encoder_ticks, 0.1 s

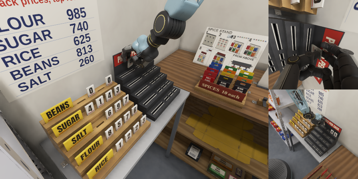R joints 49 42 17 116 8 -19 -35, 704 -418 1038, 60 -31 -74, 74 -12 66, 0, tips 0 7 166, 30 33 178, 0 29 179, -30 -25 119. Torso joints 658. Camera 456 196 1364, 29 -74 -61, -93 -37 1
2601,2528,2240,3364,2141,1834,1649,0,0,7,166,30,33,178,0,29,179,-30,-25,119,658

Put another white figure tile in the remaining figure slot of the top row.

2641,2548,2239,3339,2099,1834,1645,0,0,7,165,30,32,178,0,25,178,-30,-25,119,658
